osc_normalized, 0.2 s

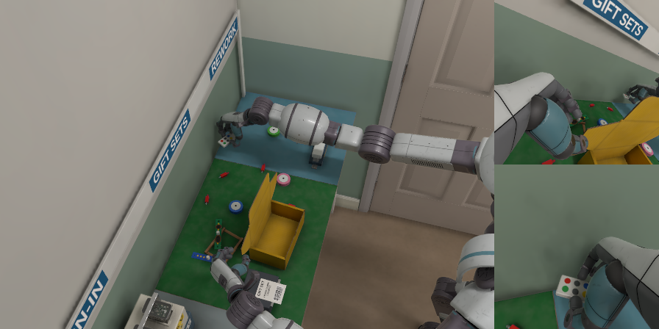R 1109 -180 95, 14 29 -95, 90 -43 0, 19, tips 25 30 133, 26 84 135, 9 55 80. L 811 321 190, 5 -83 -56, -100 -5 -2, 34, tips 22 -31 153, 30 -85 155, 6 -85 154. Camera 378 973 1686, 30 -53 -79, -90 -43 -5

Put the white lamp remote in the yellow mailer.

[-0.001, 0.002, 0.003, 0.000, 0.000, 0.000, 0.94, 0.000, 0.000, 0.000, 0.000, 0.000, 0.000, 0.000, 0.000, 0.000, 0.000, -0.001, 0.000, 0.000, 0.000, 0.000, 0.42, 0.000, 0.000, 0.000, 0.000, 0.000, 0.000, 0.000, 0.000, 0.000]
